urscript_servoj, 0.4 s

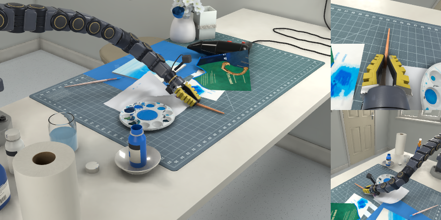R joints 21 34 -4 6 -72 19 -66, 552 -332 16, 11 -84 -54, -99 -13 -1, 3. Camera -512 -1106 715, 67 56 -49, 65 -76 1
servoj([0.3618, 0.5900, -0.0753, 0.1029, -1.2617, 0.3384, -1.1512])
rq_move(248)

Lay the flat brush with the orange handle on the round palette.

servoj([0.3626, 0.5821, -0.0741, 0.1104, -1.2558, 0.3360, -1.1514])
rq_move(255)
